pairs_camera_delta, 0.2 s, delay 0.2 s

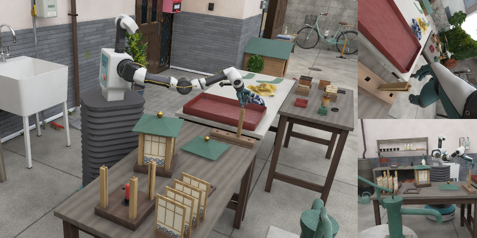R 416 -94 2138, 24 93 27, 43 -35 83, 46, tips 15 16 124, 24 77 125, 6 78 125, -10 40 66, -21 39 60. Base. Camera 1758, 8 -91 -40

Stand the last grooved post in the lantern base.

position x=-2 y=+17 z=+8 grip=-10 thumb thumb_x=+0 thumb_y=+6 thumb_z=+0 index index_x=+0 index_y=-4 index_z=+0 middle middle_x=+0 middle_y=-5 middle_z=+0 ring ring_x=+0 ring_y=+0 ring_z=+0 little little_x=+0 little_y=+0 little_z=+0 | base forward=+0 left=+0 turn_left=+0.0
